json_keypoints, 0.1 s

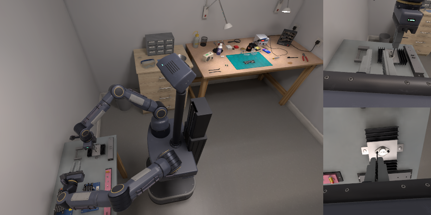R 554 -36 89, 0 0 -100, 1 -100 0, 2. L 625 94 144, 1 -97 -25, -100 -1 0, 20. Base. Camera 179 595 1150, -11 -65 -75, -98 18 0
{"right": {"points": [553.8, -35.7, 208.6, 554.3, -24.7, 88.6, 554.5, -47.2, 88.6]}, "left": {"points": [623.8, 209.9, 173.8, 604.4, 93.7, 143.5, 644.6, 93.9, 143.6]}, "base": [0.0, 0.0, 0.000]}

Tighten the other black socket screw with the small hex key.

{"right": {"points": [553.7, -35.5, 208.1, 556.2, -26.2, 88.1, 552.0, -45.8, 88.1]}, "left": {"points": [623.9, 210.0, 173.8, 604.5, 93.7, 143.4, 644.7, 94.0, 143.5]}, "base": [-0.1, -0.1, 0.000]}
